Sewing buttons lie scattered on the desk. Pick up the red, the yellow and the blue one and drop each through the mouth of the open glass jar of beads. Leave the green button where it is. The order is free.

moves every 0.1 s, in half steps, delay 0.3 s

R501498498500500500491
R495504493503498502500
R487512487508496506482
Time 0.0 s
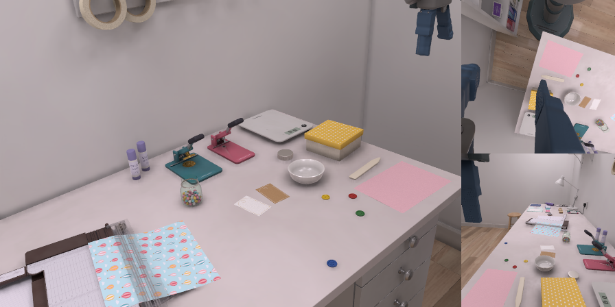C528 R614580513500600500422500437090e657450458

R473526476513492510500
R461538469518488516489
R451550459521486519500
R446558452519484521491
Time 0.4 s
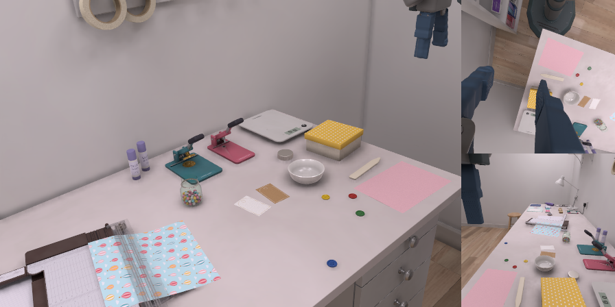C528 R612582511497600503423500436072e656450457

R443564450518484519500
R443568450515484520491
R445570447512484517500
R447570445509484515491
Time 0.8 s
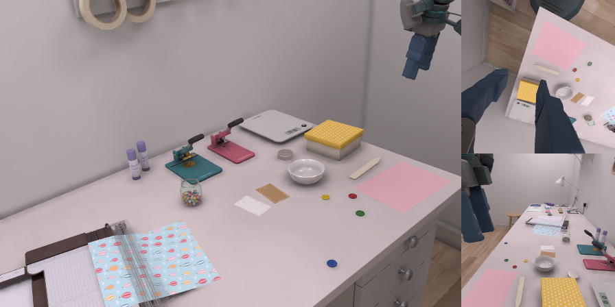C528 R602593503485598515430500428054e652451456

R444572445504486511500
R442572444500486510494
R445574447494488511500
R449576449489490511500
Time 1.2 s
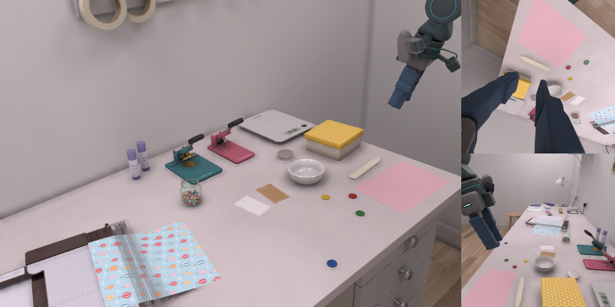C528 R591607493473594520439499421036e639457459

R449578452483492509500
R449580455481494508500
R449580457479494507500
R450582460479496507500
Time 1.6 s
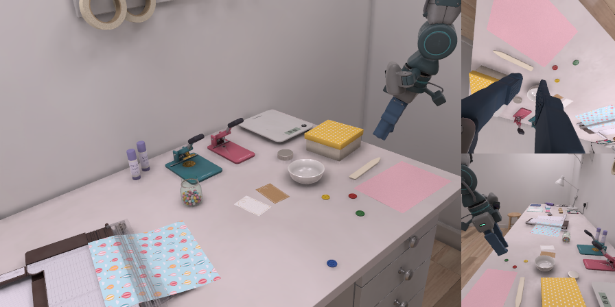C528 R580623483466593514445492417030e622468463

R454576471481496505500
R461570479485496503500
R470552489489498501500
R479536494
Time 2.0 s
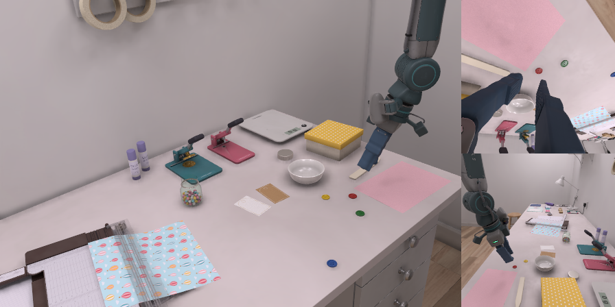C528 R569640475462593500448479417030e608484468

R488518498496500502500
hold
hold
R503498500
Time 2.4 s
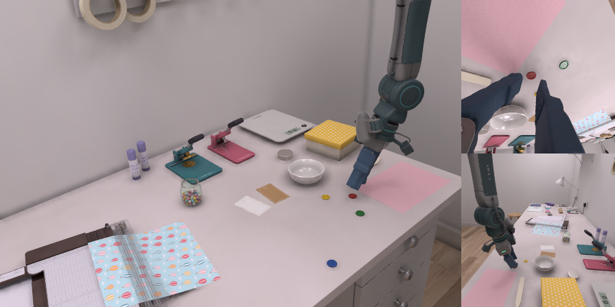C528 R563650473462592493449473418030e600496471

hold
R503498500
hold
hold
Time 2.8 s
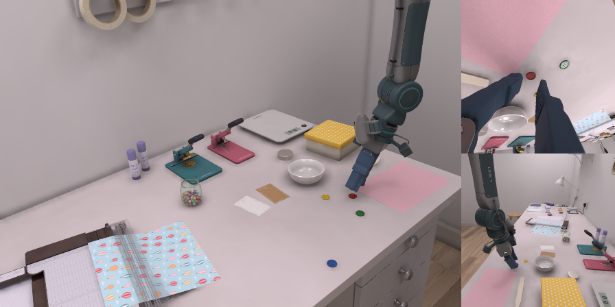C528 R563650473461592492450472418030e600497471

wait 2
R503506505500500500489
R504516508
R504520508
R502520504
R502522501
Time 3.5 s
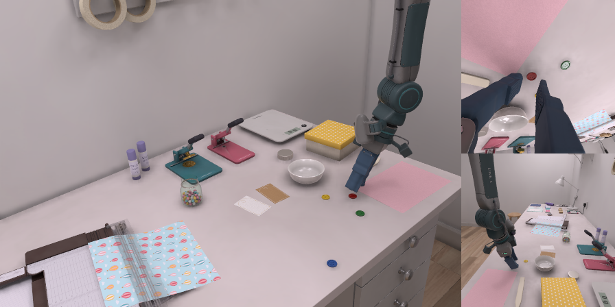C528 R563651474461592493450472418029e600497472

R504526498
R501518496
R499512494
R497510490498498493500
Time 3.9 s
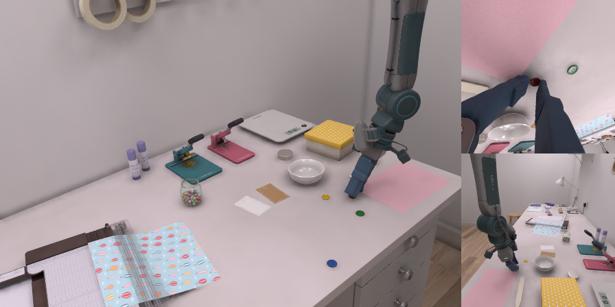C528 R563656474461592492450472418019e598502474

R496508489495496491481
hold
R498508496500500497500
hold
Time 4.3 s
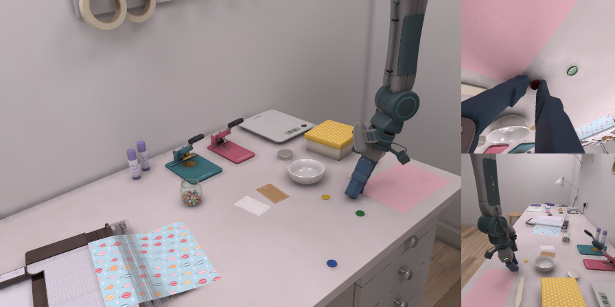C528 R563656474463593491450472418019e598503473

R501504498
hold
hold
hold
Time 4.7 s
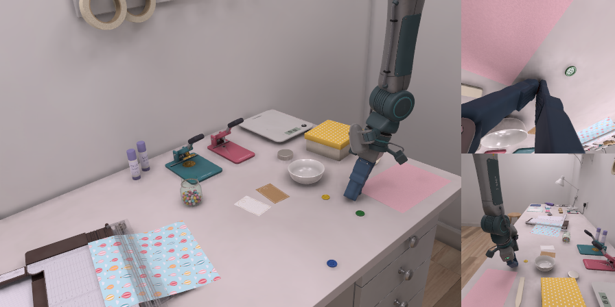C528 R562657473466593490449472418002e597503473

R498492499502498501500
R493478499502498504500
R483460502504496511500
R476450501506492515500
R468450502511488521500
R459452503515484527500
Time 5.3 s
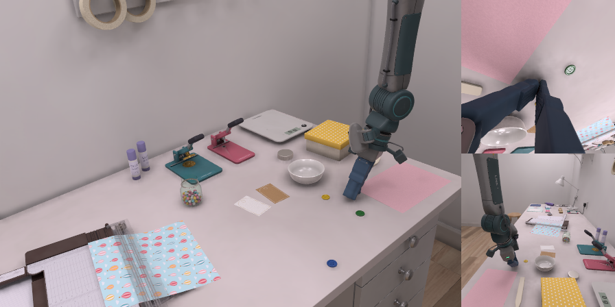C528 R561656473465593490450472418002e597502472

R453458504518482529500
R451460507522482527500
R447466506524482524500
R441466507526482525500
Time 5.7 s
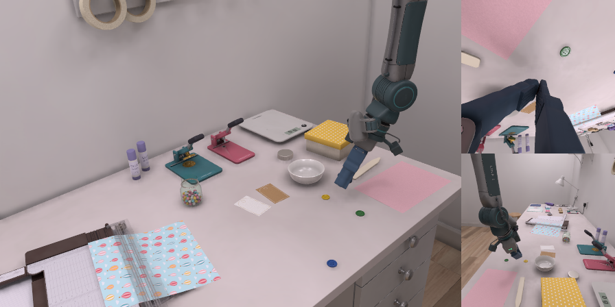C528 R555646473453588493461472412002e600496470

R429468505526484525500
R421470506525486523500
R408472506521488522500
R400472507515490520500
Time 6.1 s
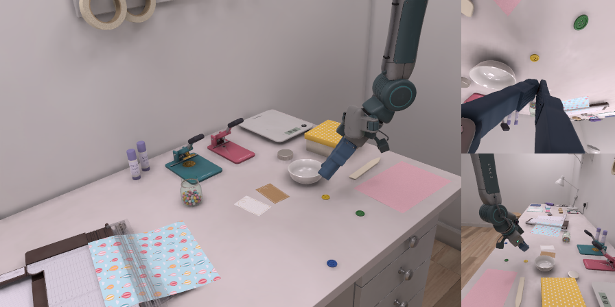C528 R543639475439579499477481405002e599495467

R396478509507494513500
R395482506501496508500
R395486506499496504500
R395490506
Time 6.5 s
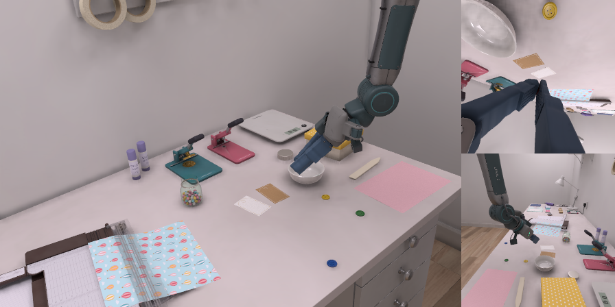C528 R525634476428569504487493401002e595498463

R395494506499498502500
R395496506499498502500
R395498506498496503500
R397502508498496503500
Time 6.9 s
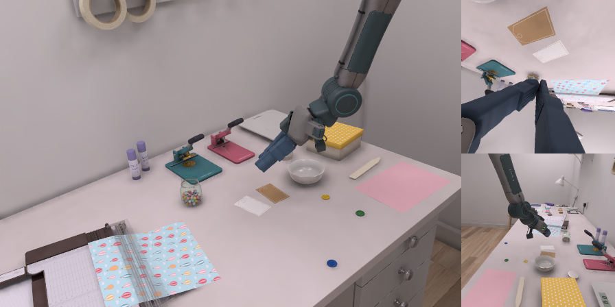C528 R503632477425566503491493401002e591504461

R399506509499498504500
R401508509499498504500
R414508506501500506500
R429506505
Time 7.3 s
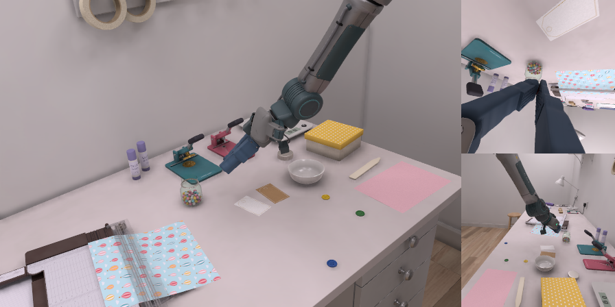C528 R481632479425566500493492401002e586515460

R451504504503502505500
R469502506
R488500503
hold
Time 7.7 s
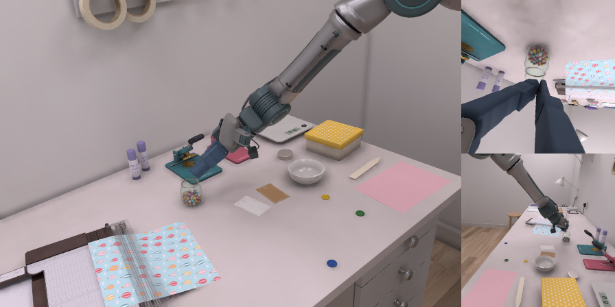C528 R463635480423564499495492401002e582531459

R506496499
hold
hold
hold
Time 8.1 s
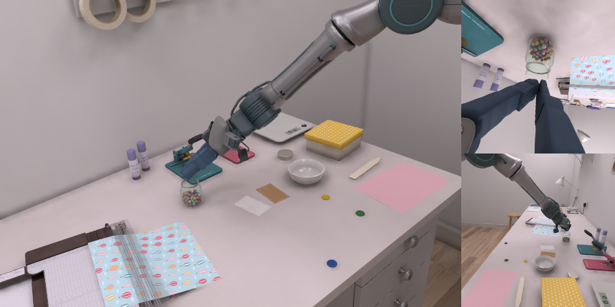C528 R458635480422563500494493400002e582537458

hold
R510494497
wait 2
R507496498
hold
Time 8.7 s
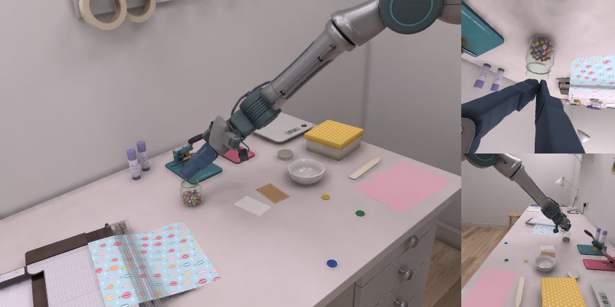C528 R458635480422563500494493400002e582537458

hold
R507496498500500500524
hold
hold
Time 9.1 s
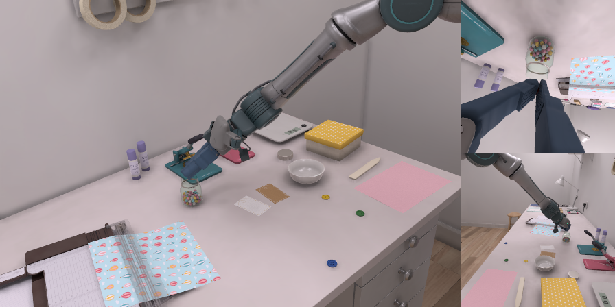C528 R459635480422563500494493400002e582536458

R504496498
hold
hold
hold
hold
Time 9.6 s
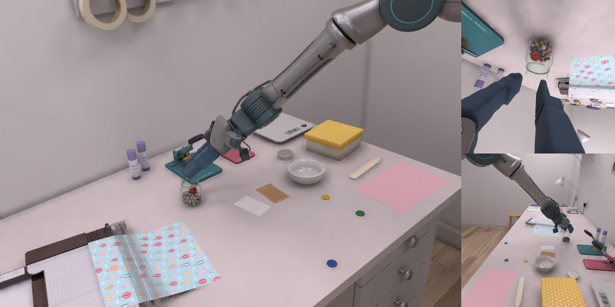C528 R459635480422563500494493400030e582536458

hold
hold
hold
hold
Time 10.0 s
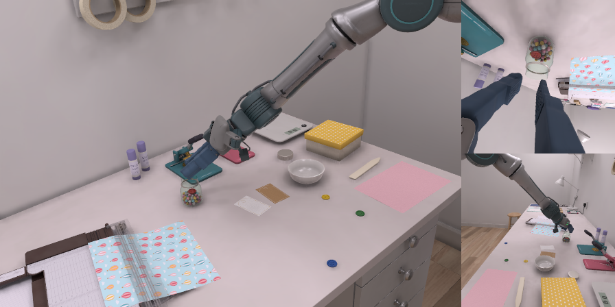C528 R459635480422563500494493400030e582536458

hold
hold
hold
R508496496
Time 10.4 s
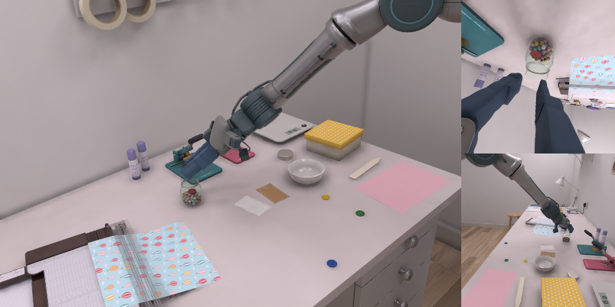C528 R459635480422563500494493400030e582536458

R520492488500498500500
R534488476500498497500
R554482458499496494500
R570482443499494492500
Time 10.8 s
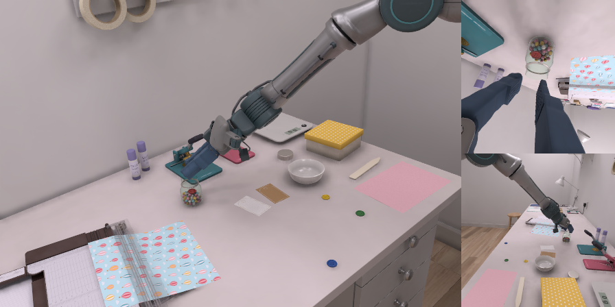C528 R459635480422563500494493400030e582536458

R585482435500492490500
R591484430500492490500
R594486426501490493500
R594490426499490494500
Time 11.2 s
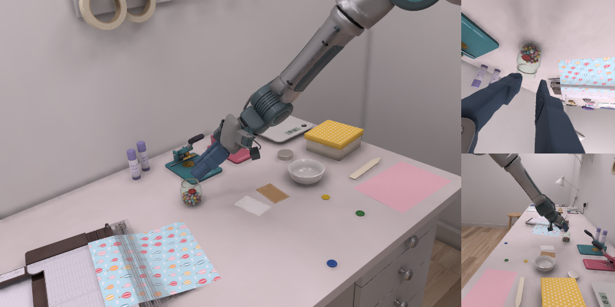C528 R468633473424565498496493400030e583524456

R594494426499490494500
R594496426500490497500
R594498426500488497500
R591500427499488494500
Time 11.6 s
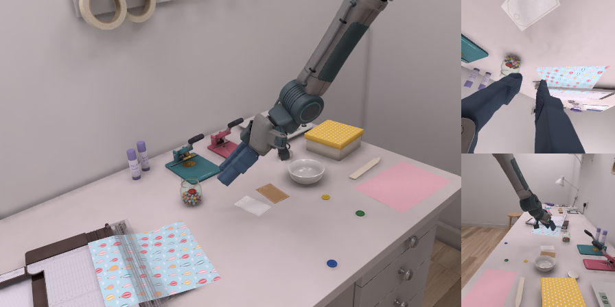C528 R485630459428569494502493400030e586508450

R591504427496490489500
R592508425492492484500
R594514426487496477500
R592518425483498474500
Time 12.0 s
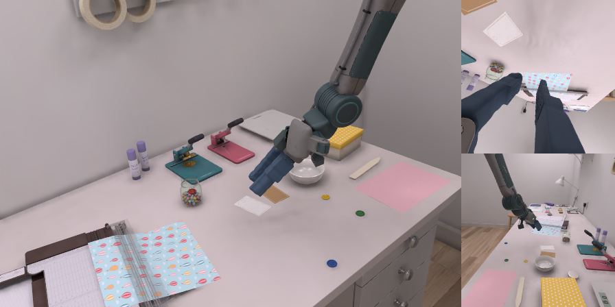C528 R503630445430571490508494401030e590499445

R587524429481502469500
R580530431480506467500
R572538437483508464500
R564546441486510463500
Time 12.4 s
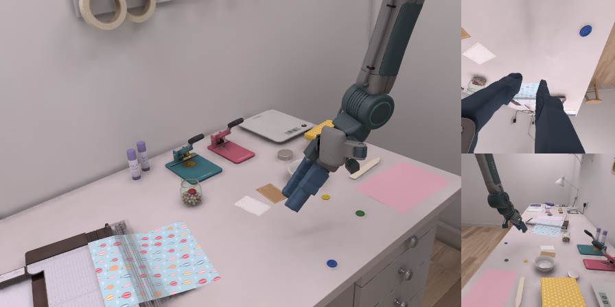C528 R522633431440578482510485402030e592493439

R546552455492510468500
R530556465497508475500
R513546480501502486500
R506534489
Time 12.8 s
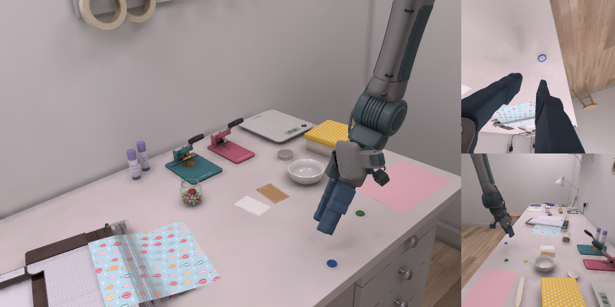C528 R536640418459588476499473404030e591493433

R502516497
R504504498498500499500
hold
hold
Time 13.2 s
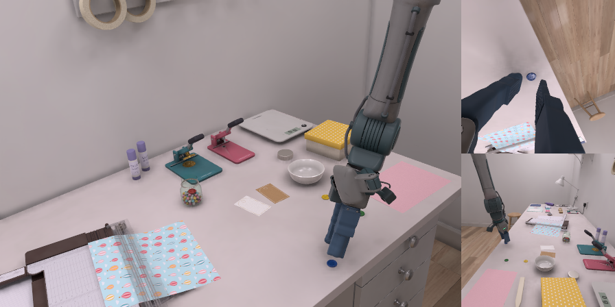C528 R539650414469592476493473404030e588500429

hold
hold
hold
R500498500
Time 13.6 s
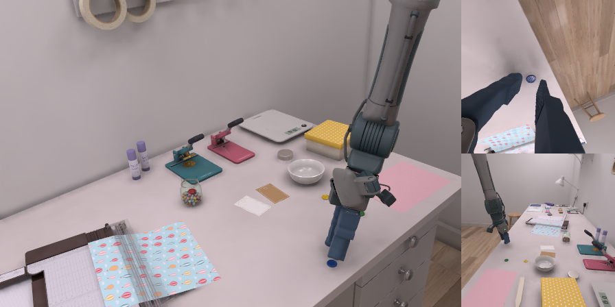C528 R539651413469592476493472404030e587501429

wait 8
R498504503500500500488
R494512508
R497516508
R500516503
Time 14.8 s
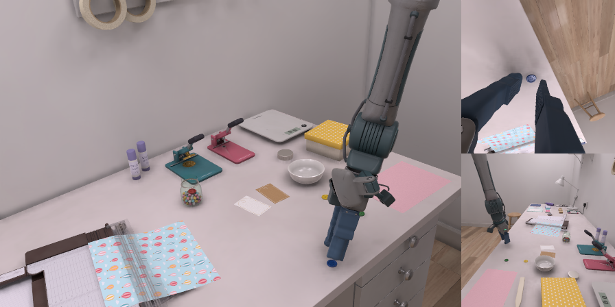C528 R539651413469592476493472404030e587501429

R503520500
R501524498
R502516497
R501512493
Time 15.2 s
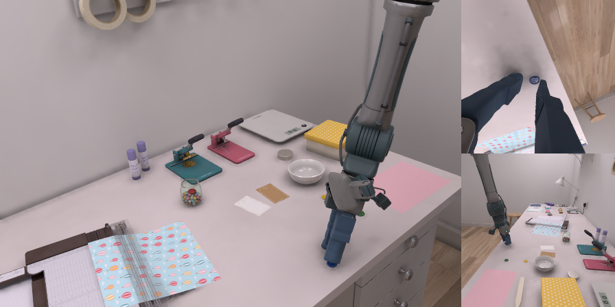C528 R537654415470592476493472404022e586504430

R502510488499498494500
R500510487500496490482
hold
R501506498
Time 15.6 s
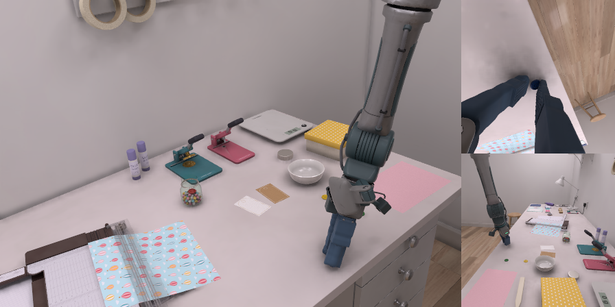C528 R538656414469592476493472404018e585506430

hold
hold
hold
hold
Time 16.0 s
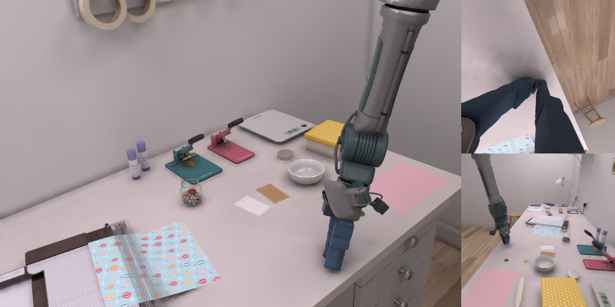C528 R537657413474593475493472404003e585507429

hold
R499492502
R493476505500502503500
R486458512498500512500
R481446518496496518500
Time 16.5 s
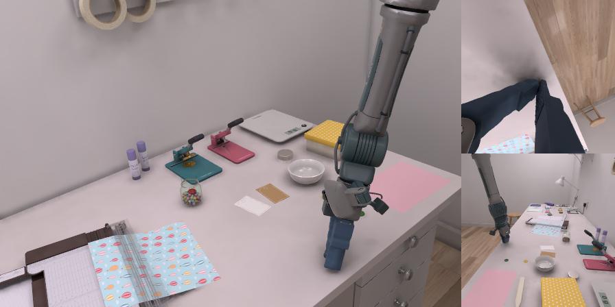C528 R537657413474593475493472404002e585507429

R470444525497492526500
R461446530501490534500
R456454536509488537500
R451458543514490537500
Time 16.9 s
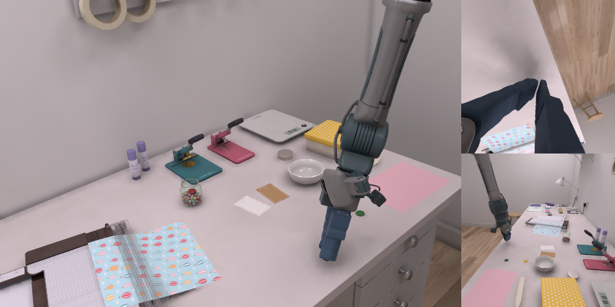C528 R534651415468591474496471404004e587502431

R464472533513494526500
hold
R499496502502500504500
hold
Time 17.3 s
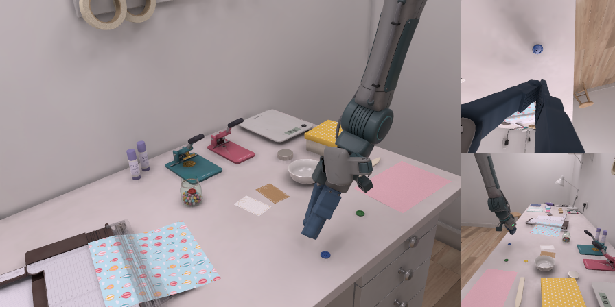C528 R525641422450583474509476403000e589498436

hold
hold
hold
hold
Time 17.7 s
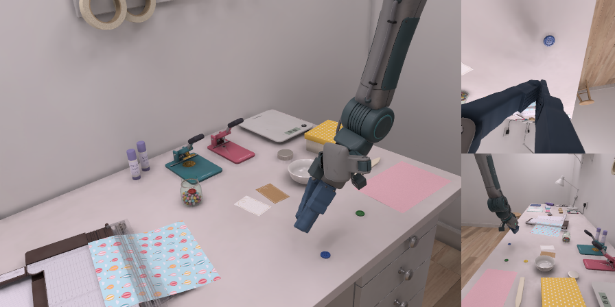C528 R523640424445580476511479403000e589498437

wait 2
R514492498498506496530
R527488495496512492500
R538490494494520488500
R542496495494526482500
R545506495493530479500
R541512494493532479500
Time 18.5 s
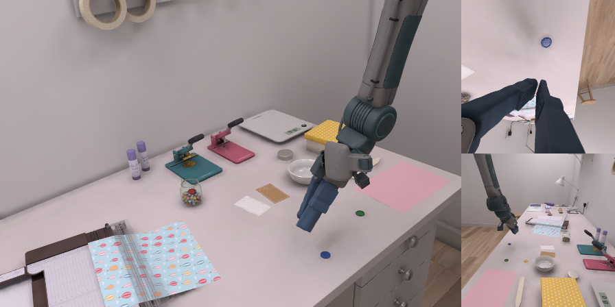C528 R525639424447582477507477403014e590496436

R536524493492534481500
R528532497492534481500
R515536497495532483500
R504536498497528488500
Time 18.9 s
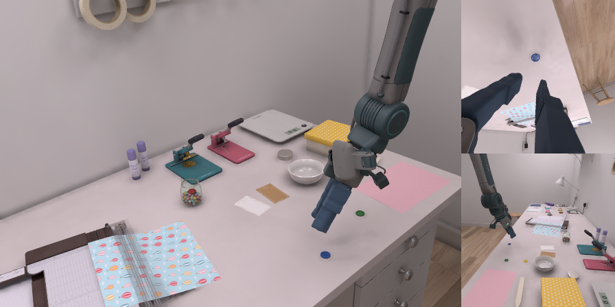C528 R533640423454587483484473405030e591493432

R496530499496518492500
R493522502498510496500
R496510502
R501502498500502500500
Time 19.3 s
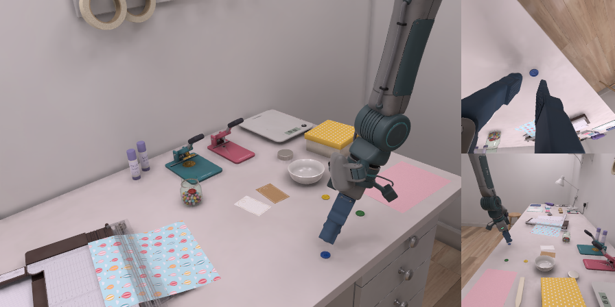C528 R536648422461591489460473412030e589498429

hold
hold
R502514497500500500488
R504528495
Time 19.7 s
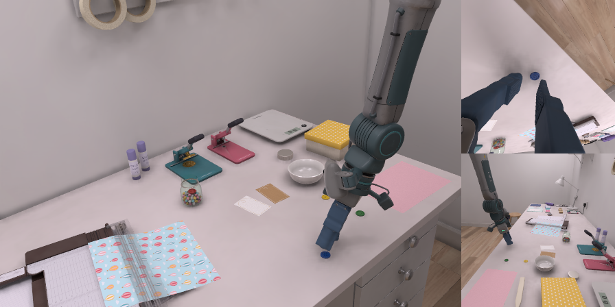C528 R535651422462592490456473415030e587501429

R504536495
R500528497
R501516496
R499512494
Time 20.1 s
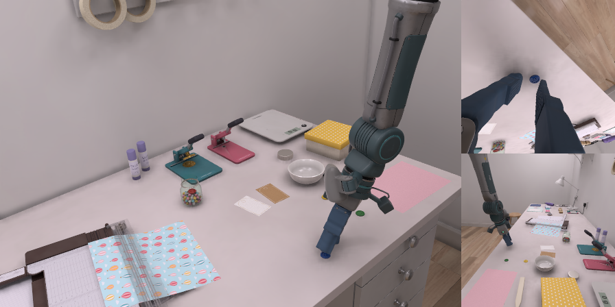C528 R535654422463592490455473415024e586503428

R497510490497498495500
R496510489496496492482
R498508496498498493500
R501506498
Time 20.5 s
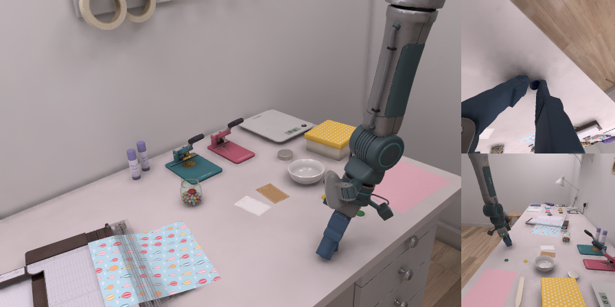C528 R535656421462592490456472415018e585506428

hold
hold
R501506498500500500500
hold
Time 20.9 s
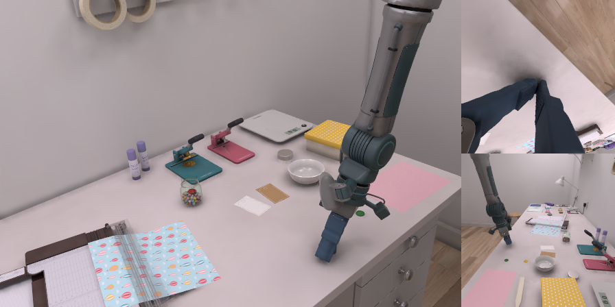C528 R534657420466593487456472415003e585506428

hold
hold
R497492500500500503500
R493480502
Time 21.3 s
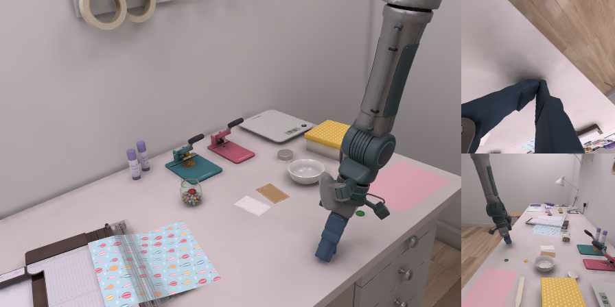C528 R534657420466593487456472415002e585506428

R488462508501496508500
R486454514502490514500
R482454516504480521500
R476460517507474523500
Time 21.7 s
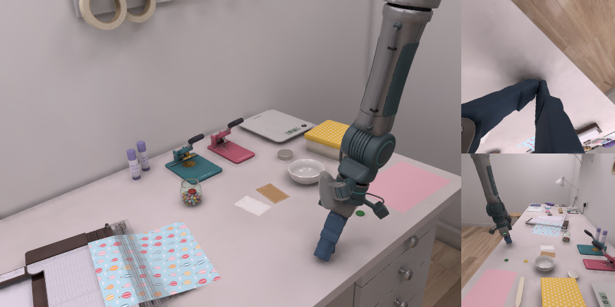C528 R533656420465593487456472415002e585505428

R474464520509472525500
R471466523511472524500
R469468526515474527500
R465468525516476528500
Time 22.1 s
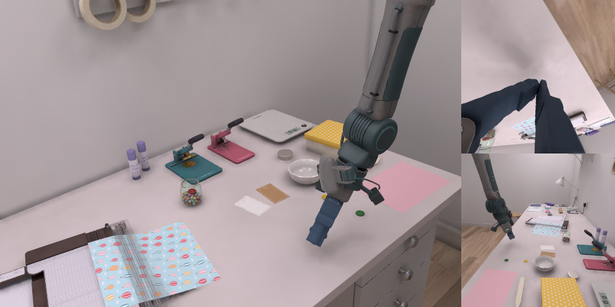C528 R529648423456589485470470409002e588500432

R461470530519478528500
R456470536519478528500
R447472545522482527500
R437470554519488528500
